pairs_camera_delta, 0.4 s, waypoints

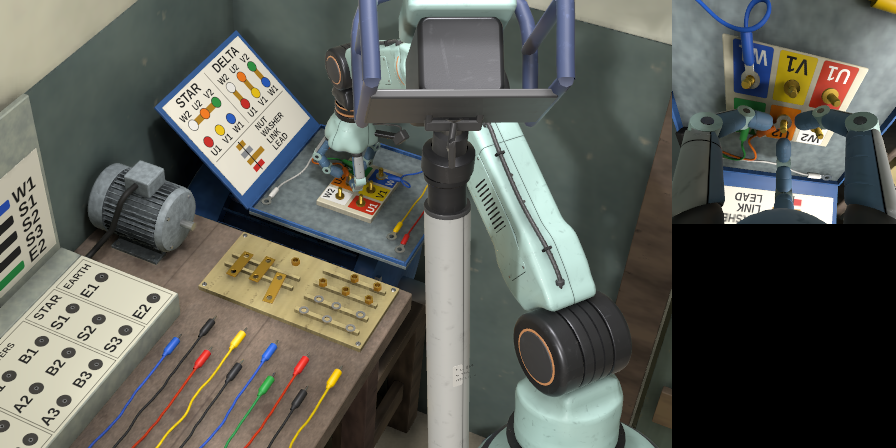R 26 -83 2046, -1 73 68, -71 47 -52, 28, tips 0 -22 132, 19 10 132, -19 11 132. Base. Camera 1344, 2 -74 -67

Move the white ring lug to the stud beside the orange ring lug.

position x=+0 y=-6 z=-6 grip=-6 thumb thumb_x=+0 thumb_y=+4 thumb_z=-2 index index_x=-4 index_y=-2 index_z=-2 middle middle_x=+4 middle_y=-2 middle_z=-2
